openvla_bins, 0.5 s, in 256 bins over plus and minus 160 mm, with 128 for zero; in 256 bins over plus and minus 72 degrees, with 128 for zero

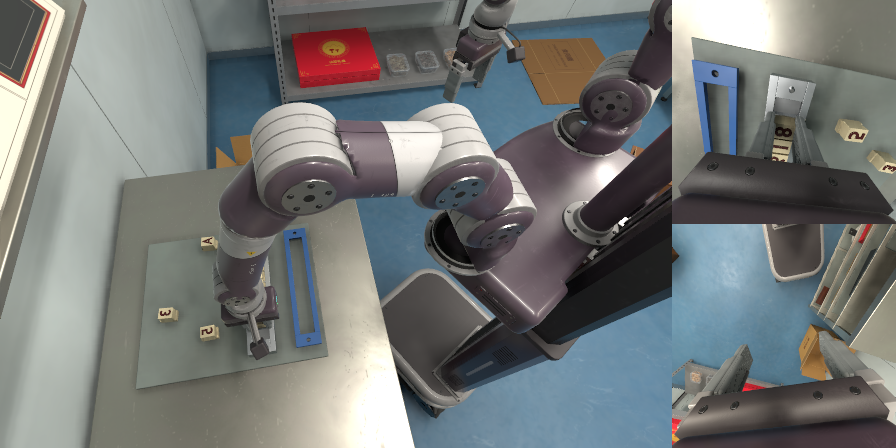R 294 -317 859, -1 51 86, -76 55 -33, 94. L -156 198 762, -2 51 86, -99 14 -10, 27. Base. Camera 806, 1 -51 -86

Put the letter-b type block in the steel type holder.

128 128 128 128 128 128 255 128 128 127 128 128 128 108 128 128 128
